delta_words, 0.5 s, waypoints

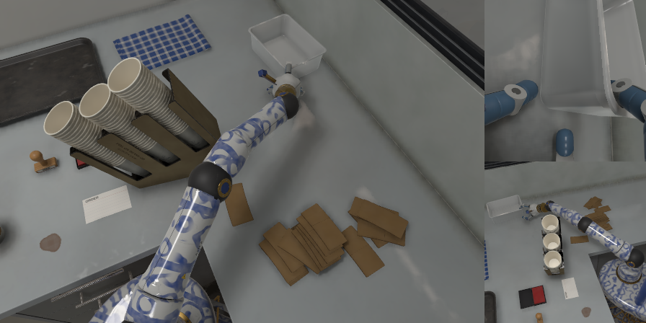R 132 792 803, 13 46 88, 89 -45 11, 56, tips 0 -36 146, 31 18 147, -31 17 147. Base. Camera 831, -2 86 52, 100 3 0

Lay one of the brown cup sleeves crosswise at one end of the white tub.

R left 18 up 12 near 200 tipnear 22 cw 3 tipleft 4 open 1t500500500i500500500m500500500 B500500500
